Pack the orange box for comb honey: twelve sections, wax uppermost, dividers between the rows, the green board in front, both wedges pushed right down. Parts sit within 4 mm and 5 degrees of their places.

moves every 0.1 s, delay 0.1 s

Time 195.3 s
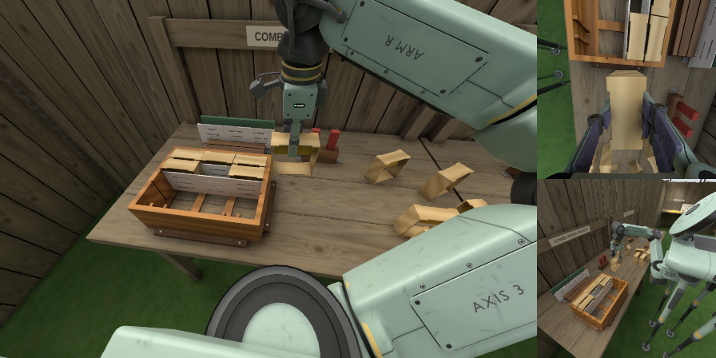C548 R509564335502599510506490599039e576532272 E508549

R447500501502501500500e478500545
R447500501502501500500e474498544
R447500502502502501500e470497542
R447500501502502501500e466499542
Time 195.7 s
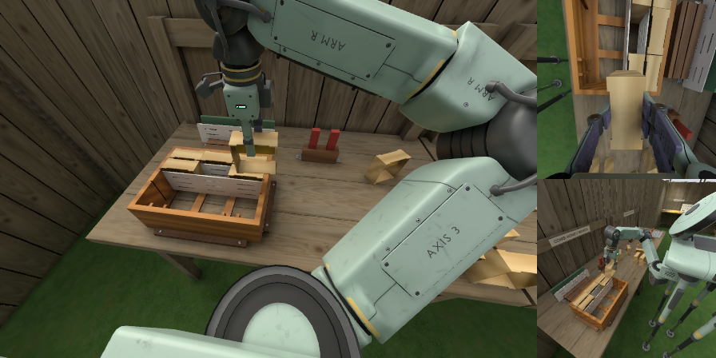C548 R486564335502599513508487599039e566530291 E508549

R447500501e462503543
R447500502502501500500e458500538
R446500502502501501500e455501536
R447500501502501501500e454500530
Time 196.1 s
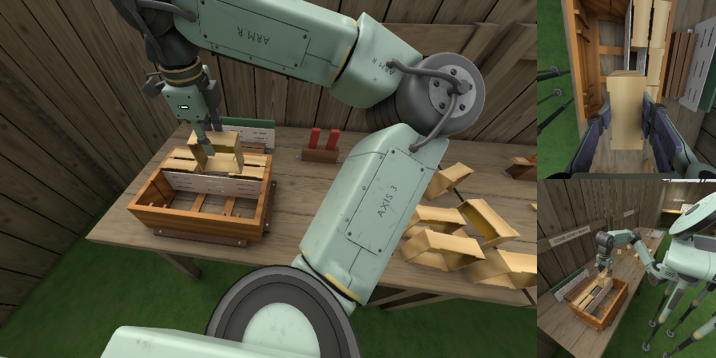C548 R463564336503599515510485598039e549530308 E508549

R447500501502501501500e451504529
R448501501503501501500e451502522
R449502501502501501500e453496514
R454503501502501500500e456500512
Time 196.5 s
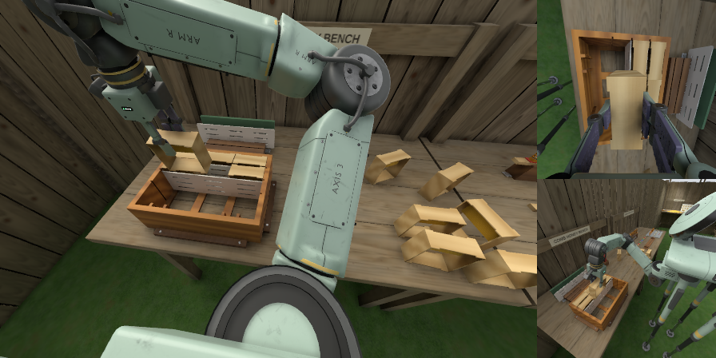C548 R440564336503598518512482598039e527530321 E508549

R463505501502501501500e463509514
R473509502e475511511
R486510501
R496509500
